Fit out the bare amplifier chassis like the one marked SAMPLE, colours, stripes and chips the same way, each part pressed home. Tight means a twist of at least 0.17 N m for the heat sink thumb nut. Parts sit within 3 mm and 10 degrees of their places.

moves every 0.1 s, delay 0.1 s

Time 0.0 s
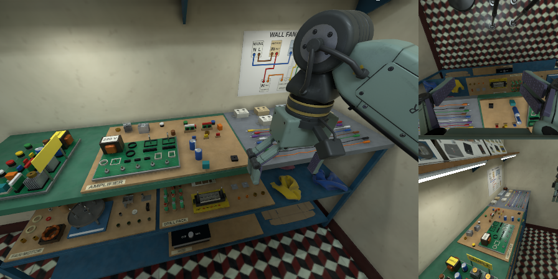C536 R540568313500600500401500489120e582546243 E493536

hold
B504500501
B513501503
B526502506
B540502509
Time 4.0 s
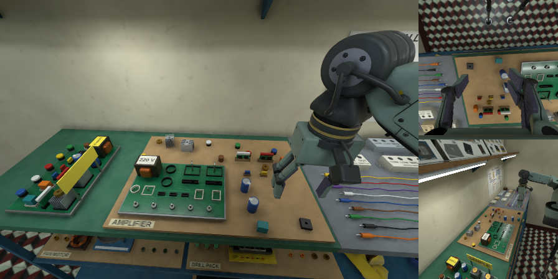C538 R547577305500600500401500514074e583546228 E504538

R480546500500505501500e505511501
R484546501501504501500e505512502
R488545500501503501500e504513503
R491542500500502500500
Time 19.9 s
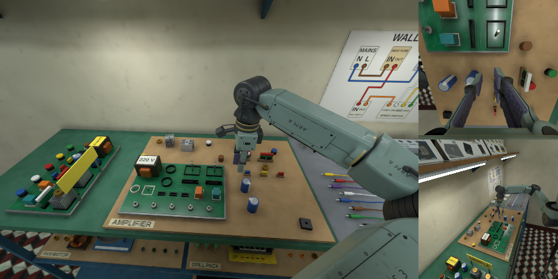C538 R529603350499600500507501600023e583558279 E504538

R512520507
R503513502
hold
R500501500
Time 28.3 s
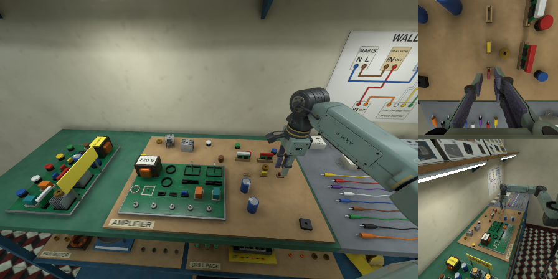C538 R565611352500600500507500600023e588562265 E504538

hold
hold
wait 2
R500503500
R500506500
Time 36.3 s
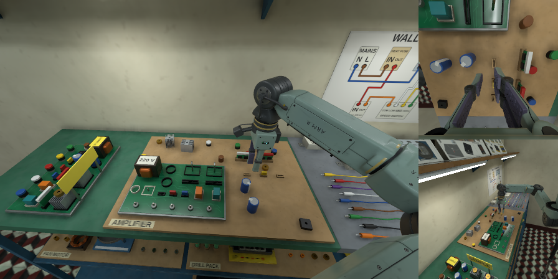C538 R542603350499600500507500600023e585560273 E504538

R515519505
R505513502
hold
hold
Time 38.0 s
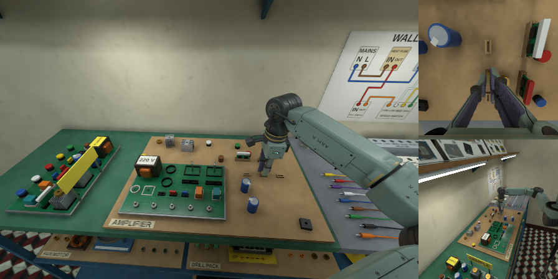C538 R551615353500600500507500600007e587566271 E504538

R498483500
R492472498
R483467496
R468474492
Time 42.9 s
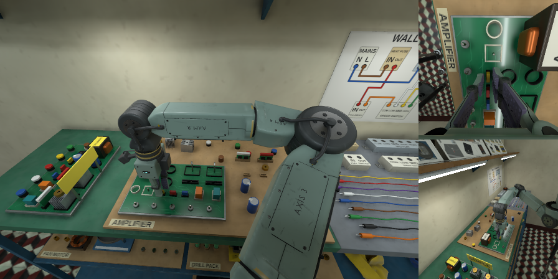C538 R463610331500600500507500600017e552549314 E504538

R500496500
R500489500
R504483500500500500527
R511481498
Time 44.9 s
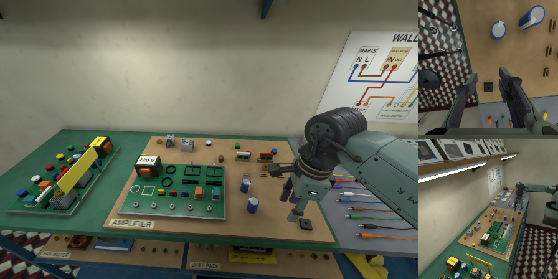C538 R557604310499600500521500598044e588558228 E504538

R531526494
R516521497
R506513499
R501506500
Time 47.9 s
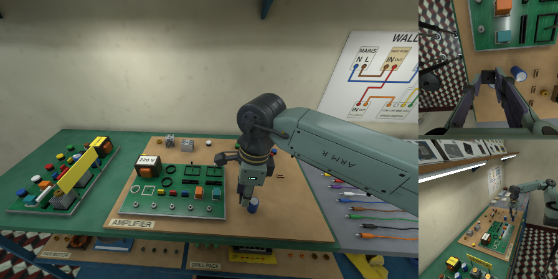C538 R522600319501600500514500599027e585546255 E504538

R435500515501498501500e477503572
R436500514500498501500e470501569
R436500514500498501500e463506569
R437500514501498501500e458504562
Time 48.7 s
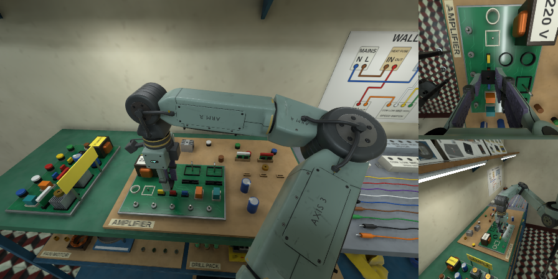C538 R467600331501600500508500600027e555547311 E504538

R465516508501499501500
R481518505
R493515503
R499509501
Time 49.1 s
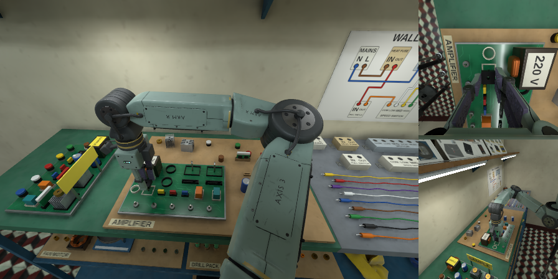C538 R451606334500600500507500600027e541549321 E504538

hold
hold
hold
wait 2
R501502500
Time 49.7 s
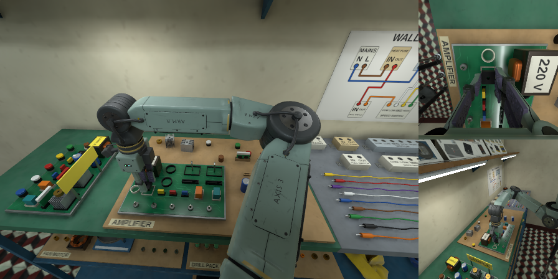C538 R451608334500600500507500600027e541550322 E504538

R501504500
R500505500
R500505500
R500505500
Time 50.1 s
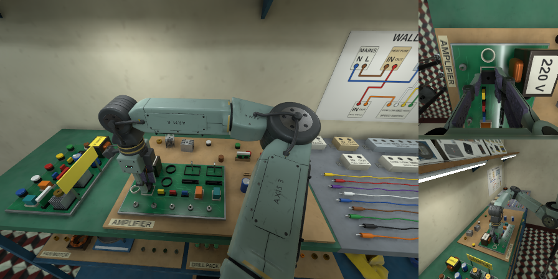C538 R451609334500600500507500600027e541551322 E504538

R500505500
R500505500
R500505500
R500504500
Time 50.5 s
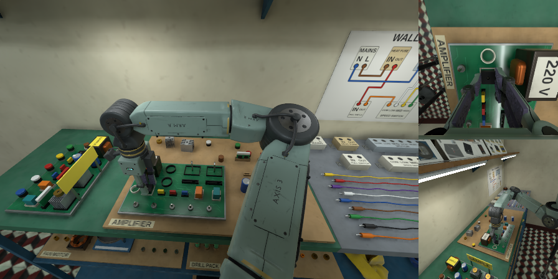C538 R451611334500600500507500600027e541552322 E504538

R500504500
R500503500
R500502500
R500500500
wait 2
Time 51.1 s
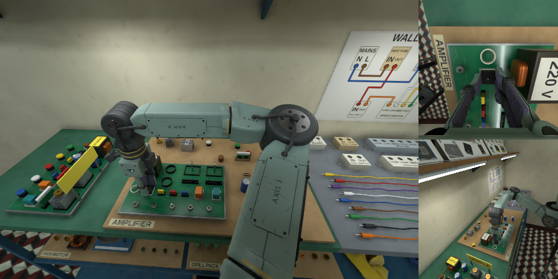C538 R451612334500600500507500600027e541552322 E504538

R500500500500500500510
hold
hold
hold
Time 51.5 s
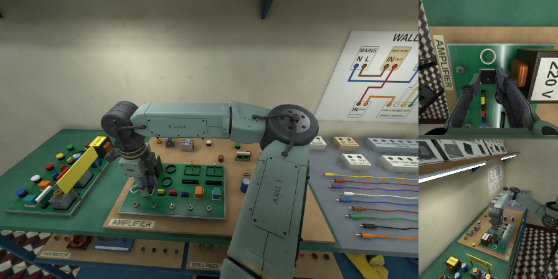C538 R451612334500600500507500600035e541552322 E504538

hold
hold
R500496500
R500488500
R501476500
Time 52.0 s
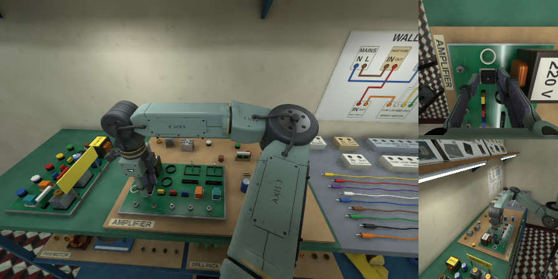C538 R451612334500600500507500600037e541552322 E504538

R502464501
R509462506500503500500
R520472512500507500500
R534484521500512500500
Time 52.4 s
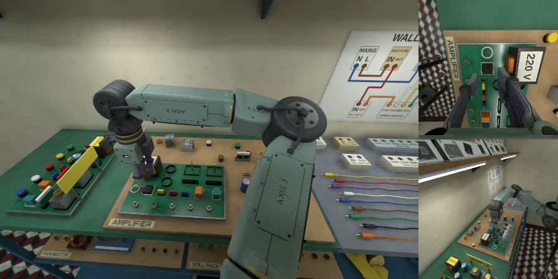C538 R453598335500600500508500600037e542546319 E504538

R545494528499516500500
R553499533499520499500
R555501534500521499500
R554500533500520500500
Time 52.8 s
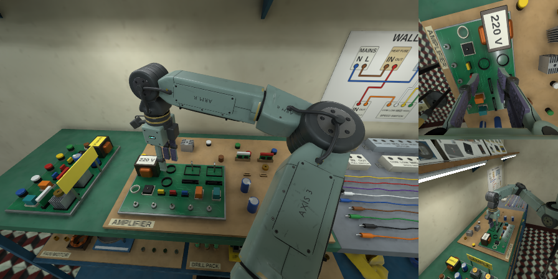C538 R471594347500600500531501595037e553546312 E504538

R556500535500520500500
R554505534501519499500
R555514534501520499500
R548524530500518499500
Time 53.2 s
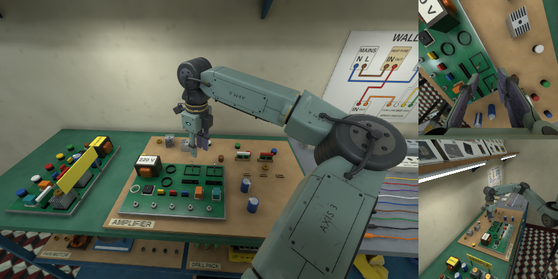C538 R495595361499600500558501582037e563548304 E504538

R539533524500514499500
R525532516501509499500
R512523508501505500500
R504513503501502500500
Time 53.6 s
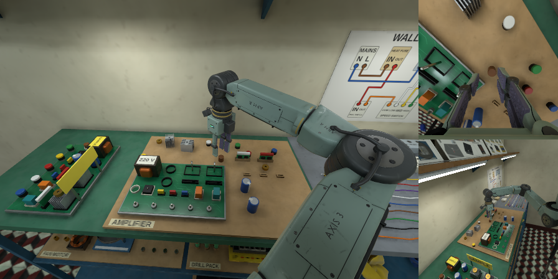C538 R512607372500600499574501567037e568554301 E504538

R501506501
hold
hold
hold
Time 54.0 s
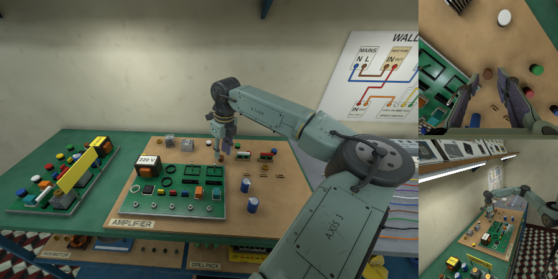C538 R513611372500600500575500566037e569556301 E504538

hold
R499503500
R498507501
R499509501
R500509500500500500473
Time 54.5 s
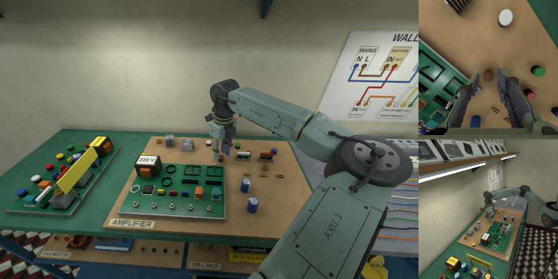C538 R512612373500600500575500566037e569557302 E504538

R500506500
R500503500
hold
hold
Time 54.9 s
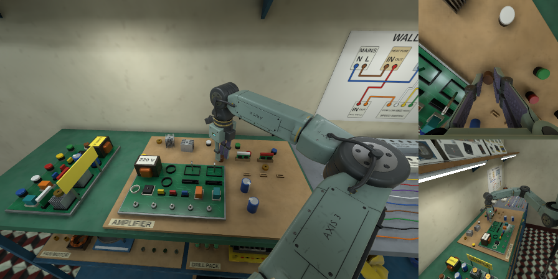C538 R513615373500600500575500566021e569558302 E504538

hold
hold
R500493500
R499484499
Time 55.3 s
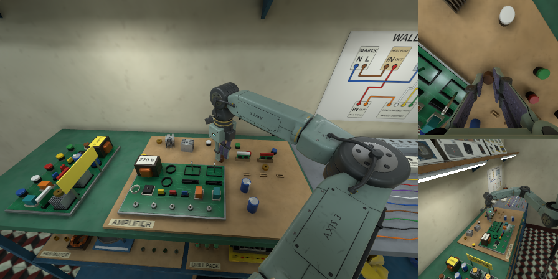C538 R513614373500600500575500566020e569558302 E504538

R496471498500499500500
R491461495500497500500
R479457489500493500500
R466462483500490500500
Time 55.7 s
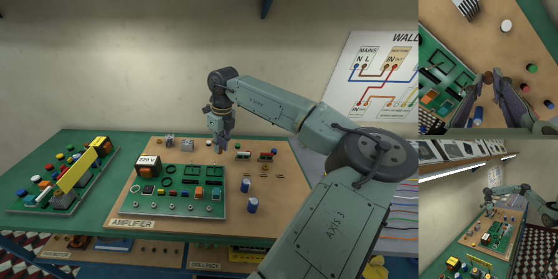C538 R510601371499600501573500569020e567552301 E504538

R455474477499487499500
R448486473499484499500
R445495471500482500500
R444499471500483501500
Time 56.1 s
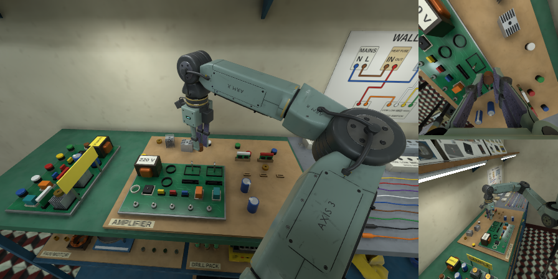C538 R490591361501600500557499582020e560545305 E504538

R445500472499483501500
R445501472499483501500
R444501471500482501500
R446503472500483500500
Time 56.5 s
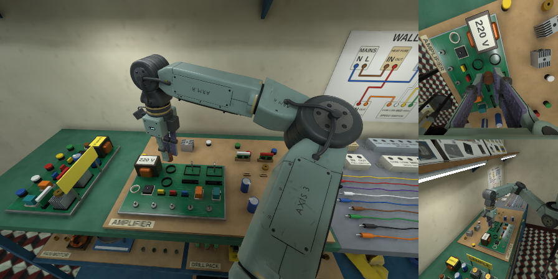C538 R465591348500600500533500594020e550543313 E504538

R449511473499484500500
R453520476499486501500
R466528482500490501500
R478532488500493501500
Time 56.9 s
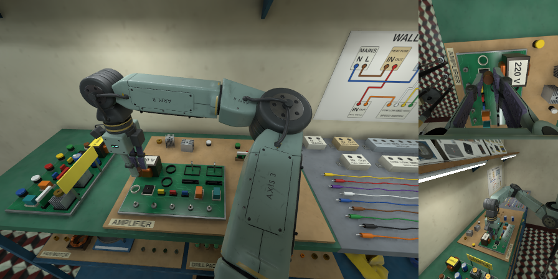C538 R444597337501600500511500599020e534544322 E504538

R489527494500496501500
R497518499
R500508500
hold
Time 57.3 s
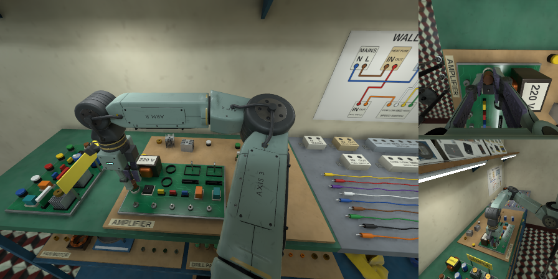C538 R440607335500600500506500600020e530548325 E504538

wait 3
R501500501
R501501501e501505502
R501503501e501505502
R500505500
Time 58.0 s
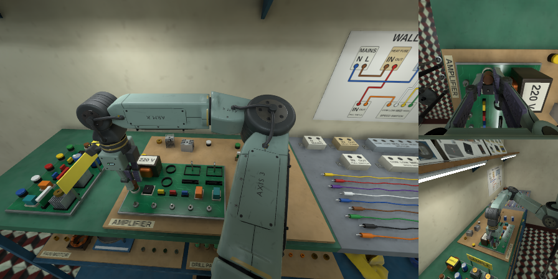C538 R440607335500600500507500600020e530549326 E504538

R500506500
R500507500
R500507500
R500507500
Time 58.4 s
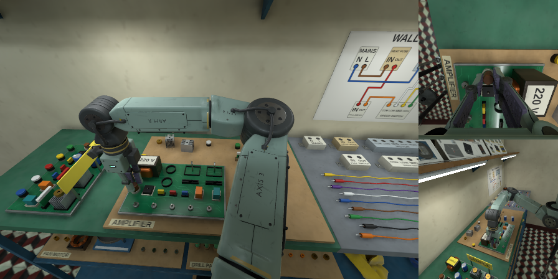C538 R440610335500600500507500600020e530551326 E504538

R500507500
R500509500
R500510501
R501510501
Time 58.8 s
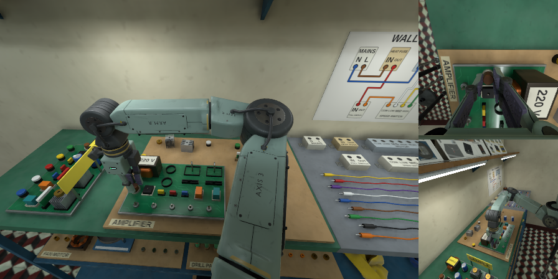C538 R440611335500600500507500600020e530551327 E504538

hold
hold
R501504501
R501499501
R501498501
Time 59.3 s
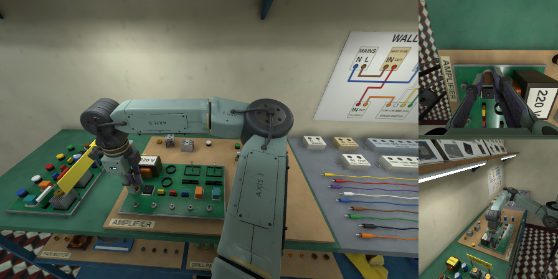C538 R440611335500600500506500600020e530551326 E504538

hold
hold
R500498501500500500510
hold
hold
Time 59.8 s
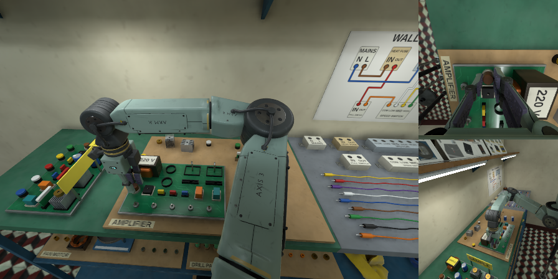C538 R440610335500600500507500600024e530551326 E504538

hold
R500496499
R500489499
R499477501500502500500
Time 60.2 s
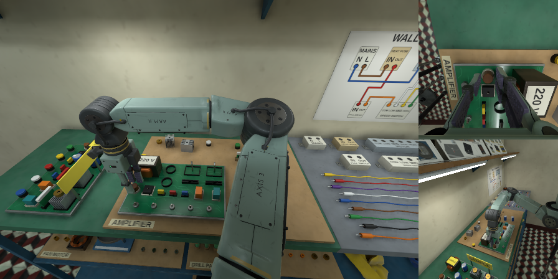C538 R440609335500600500506500600030e530550326 E504538

R497466502500506500500
R488459503500516500500e485488500
R478459507500530499500e472488503
R469468510500541499500e464492506
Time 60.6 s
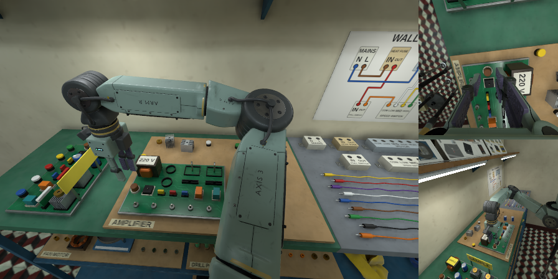C538 R437594336499600500524500597030e527545325 E504538

R463480512500549500500e460493505
R463492512500551500500e462496504
R463498512500551500500e461500504
R462500512501552500500e462498501
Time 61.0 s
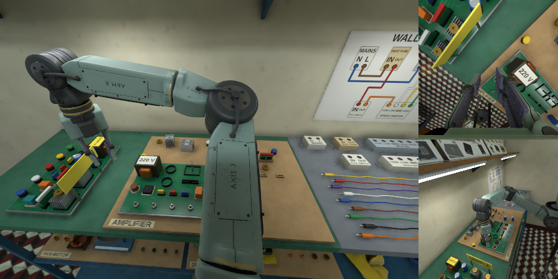C538 R421586342500600499583500556030e511542327 E504538

R462502513501552500500e462496498
R462501513501552501500e460503499
R462501513501552501500e460506498
R462502513501552500500
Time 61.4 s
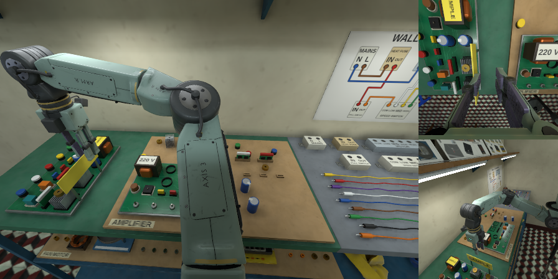C538 R405586347500600499598500482030e494542327 E504538

R462501512501551500500
R461501512501552501500
R462501513501552501500
R465501512501549500500
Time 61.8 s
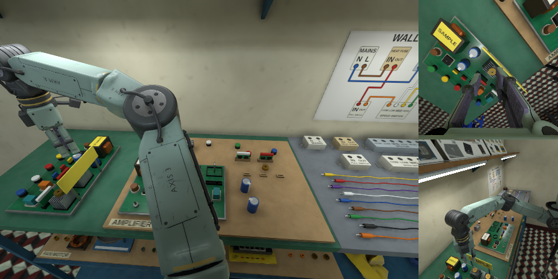C538 R389586352500600499558499419030e474543323 E504538

R468501511501543500500
R477501508501531500500
R488501505501517500500
R496501502501506500500
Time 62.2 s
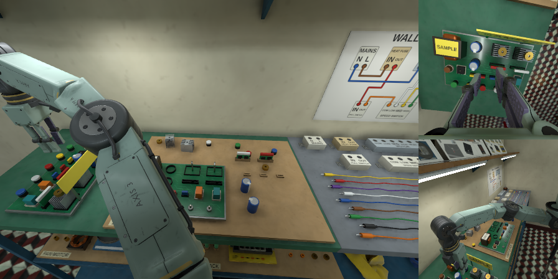C538 R377586356500600499506499400030e455546315 E504538

hold
hold
hold
hold
hold
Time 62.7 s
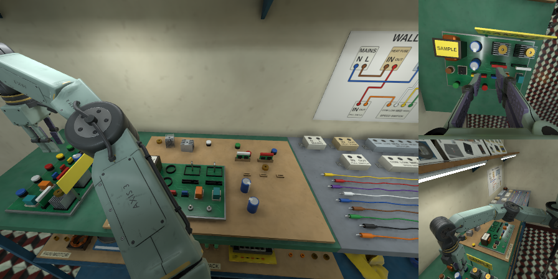C538 R377586356500600500503500400030e453547314 E504538

R509501503500493500508
R520501507500483500500
R536500513500470501500
R547499516500459501500
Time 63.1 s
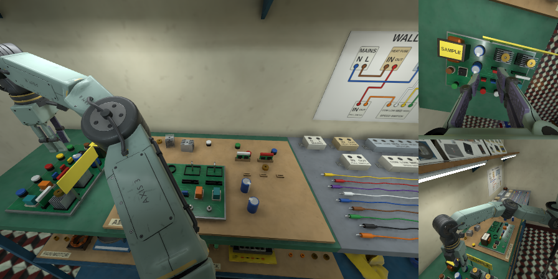C538 R382586358500600500520500402038e459546317 E504538

R554499518500454500500
R555501519500452500500
R554509519499452499500
R555518519499452499500
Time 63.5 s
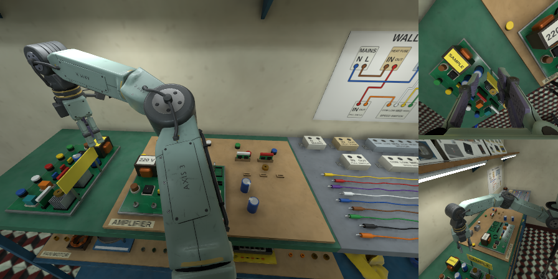C538 R405587366499600501578501437038e483543326 E504538

R555530518499452499500
R552538517499455500500
R543542515500463500500
R531539510500473500500
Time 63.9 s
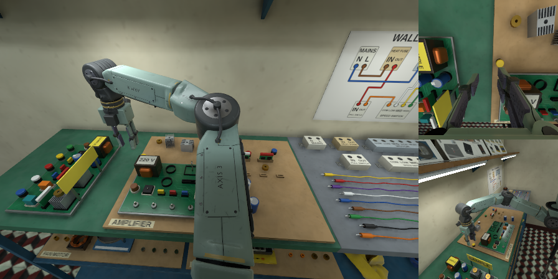C538 R428600374499600500600501501038e505550331 E504538

R516529505500485499500
R505518502
R500508500
R500503500500500500500
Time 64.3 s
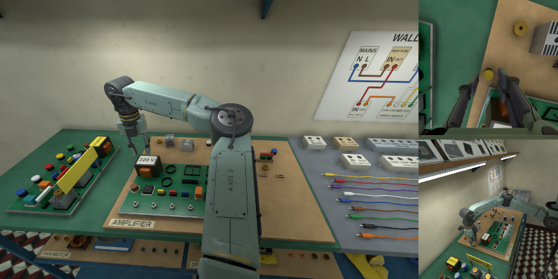C538 R434612376500600500598500520038e513556332 E504538

hold
hold
hold
R500504500
R500508501
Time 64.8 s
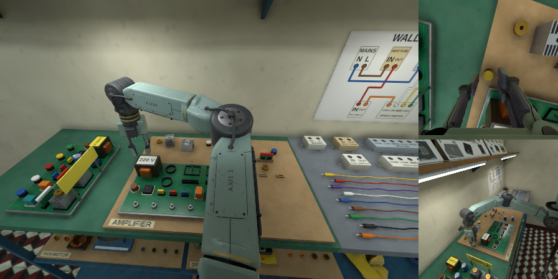C538 R434612376500600500598500520038e513557332 E504538

R501511501
R500511500500500500472
R500508500
R500504500
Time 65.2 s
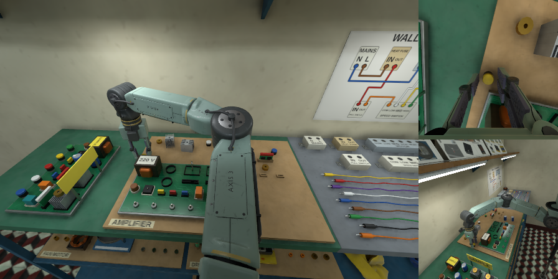C538 R434616376500600500598500520035e514559333 E504538

hold
hold
hold
R500491500
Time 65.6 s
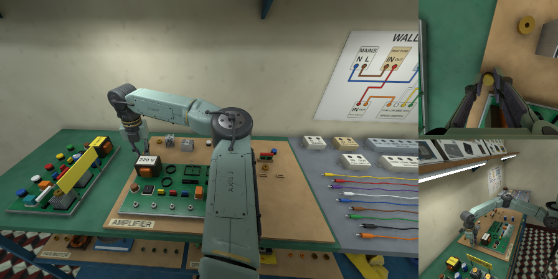C538 R434617376500600500598500520021e514559333 E504538

R500480500
R501465497500499500500
R503456493500497500500
R509456481500490500500
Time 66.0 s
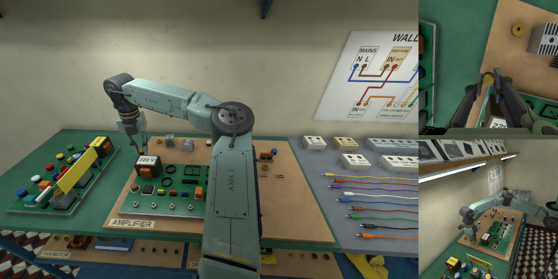C538 R435606375500600500598500521021e514555332 E504538

R515465467499482499500e522486491
R522478452499474499500
R526491442499469500500
R528499438499466500500
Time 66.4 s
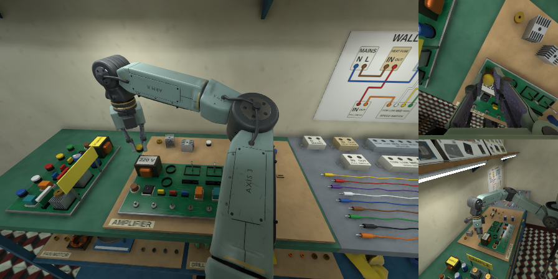C538 R442593359500600501587500549021e523548328 E504538

R528502438499466499500
R528506438498466499500
R527510442498469499500e530518492
R522522452498474499500
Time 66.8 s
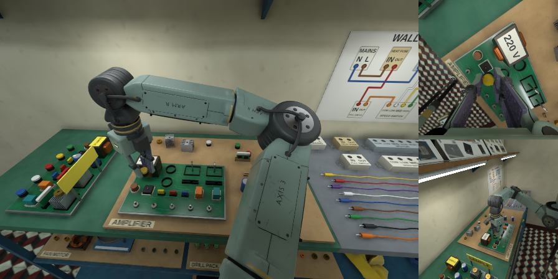C538 R454594333500600501554499584021e540550322 E504538

R515531465499481499500
R508529481498490500500
R503520493499496500500
R501510499
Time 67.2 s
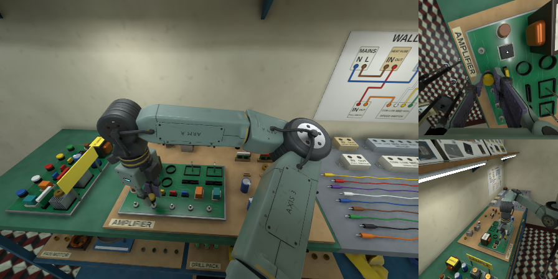C538 R459606320500600500533500595021e548559320 E504538

R500503499
hold
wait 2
R500501500
R500502500
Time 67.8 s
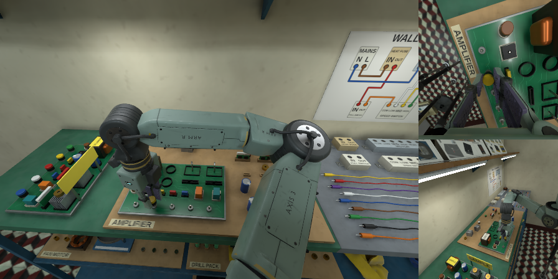C538 R459607320500600500532500595021e549560320 E504538

R500503500
R500505500
R500506500
R500507500
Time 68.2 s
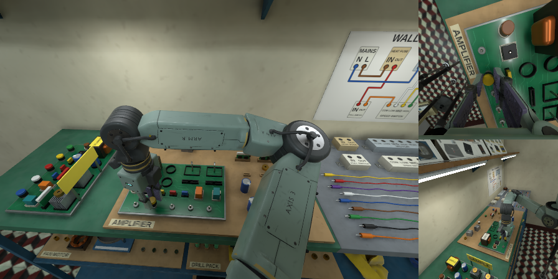C538 R459608320500600500532500595021e549561320 E504538

R500507500
R500507500
R500507500
R500509500
